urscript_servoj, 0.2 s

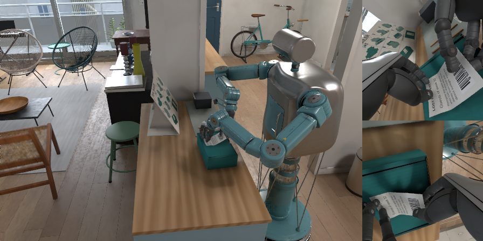R joints 87 25 -91 118 67 -59 -117, 426 57 963, 60 69 -42, -54 -4 -84, 5, tips 15 36 125, 21 55 126, 4 57 124. L joints 67 32 -60 99 74 -63 -20, 512 53 946, 11 -6 -99, -28 96 -9, 13, tips 15 -33 124, 21 -61 125, 4 -61 126. Torso joints 297. Base. Camera 738 1210 1737, -7 -86 -50, -100 9 -2
servoj([1.5207, 0.4339, -1.5864, 2.0673, 1.1635, -1.0274, -2.0419]) # right
rq_move(241) # right
set_thumb([0.015, 0.036, 0.125]) # right
set_index([0.021, 0.055, 0.126]) # right
set_middle([0.004, 0.057, 0.124]) # right
servoj([1.1684, 0.5671, -1.0485, 1.7294, 1.2956, -1.1054, -0.3464]) # left
rq_move(219) # left
set_thumb([0.015, -0.033, 0.124]) # left
set_index([0.021, -0.061, 0.125]) # left
set_middle([0.004, -0.061, 0.126]) # left
set_torso([0.297])
set_base([0.000, 0.000, 0.0000])

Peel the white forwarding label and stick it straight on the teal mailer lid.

servoj([1.5222, 0.4351, -1.5854, 2.0660, 1.1678, -1.0273, -2.0450]) # right
rq_move(207) # right
set_thumb([0.015, 0.031, 0.125]) # right
set_index([0.021, 0.067, 0.125]) # right
set_middle([0.004, 0.062, 0.125]) # right
servoj([1.1510, 0.5662, -1.0536, 1.7181, 1.2937, -1.0888, -0.3615]) # left
rq_move(215) # left
set_thumb([0.016, -0.031, 0.126]) # left
set_index([0.021, -0.061, 0.126]) # left
